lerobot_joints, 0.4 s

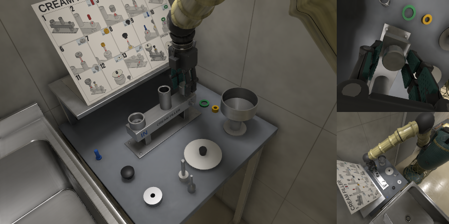R joints 138 -3 -28 92 26 -54 58, 780 -435 139, 0 1 -100, -100 7 0, 49. Torso joints 540. Camera 341 87 666, 51 -51 -69, -75 -66 -7
{"j1.pos": 137.9, "j2.pos": -2.5, "j3.pos": -27.8, "j4.pos": 91.8, "j5.pos": 25.8, "j6.pos": -53.5, "j7.pos": 57.7, "grip.pos": 44, "t1.pos": 540.0}

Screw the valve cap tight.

{"j1.pos": 141.7, "j2.pos": 5.9, "j3.pos": -18.2, "j4.pos": 91.9, "j5.pos": 8.6, "j6.pos": -50.3, "j7.pos": 19.8, "grip.pos": 43, "t1.pos": 540.0}
